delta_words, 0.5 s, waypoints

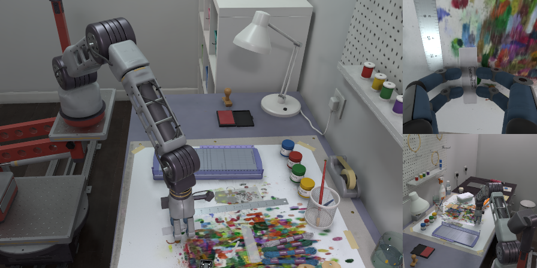R -44 854 684, 0 100 0, 21 0 -98, 21, tips 18 -20 130, 18 17 131, -18 18 131, -18 -19 131. Base. Camera 853, 1 60 80, 100 -2 0

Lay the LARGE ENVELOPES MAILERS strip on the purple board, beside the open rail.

R up 17 close 3t500500500i500497499m500497499r500503498 B500500500
